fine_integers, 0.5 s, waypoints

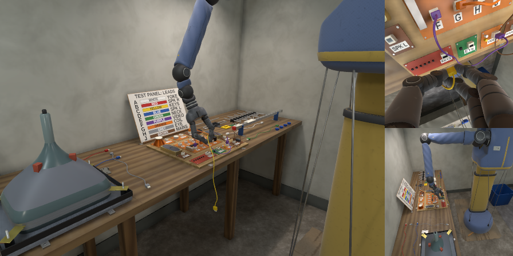R 188 -658 822, -20 42 -89, -94 19 30, 0, tips 0 -11 175, 15 20 179, -15 -2 173. Base. Camera 960 195 1232, -59 -75 -29, -78 62 0
18787,-65754,82192,-18029,23453,7025,0,0,-1089,17460,1517,2033,17950,-1517,-222,17312,0,0,0

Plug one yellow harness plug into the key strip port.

18894,-66508,79696,-17484,22899,7972,0,0,1109,16252,1517,-642,16819,-1517,-1107,16852,2,0,3
